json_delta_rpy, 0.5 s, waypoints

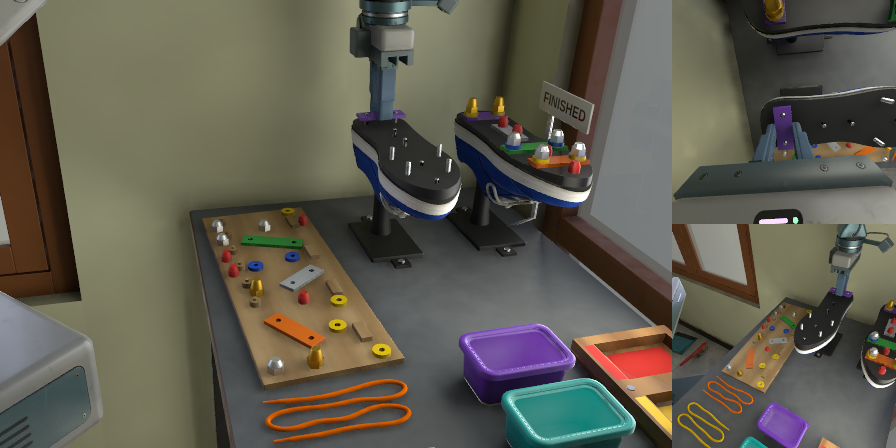R 723 -79 952, 3 -1 -100, -66 -75 -1, 23. Base. Camera -107 -527 1229, 76 47 -44, 54 -84 3

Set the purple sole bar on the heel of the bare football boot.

{"arm": {"position": {"x": 0.0, "y": 0.1, "z": -9.4}, "grip": 0.00}, "base": {"forward": 0.2, "left": 0.0, "turn_left": 0.0}}
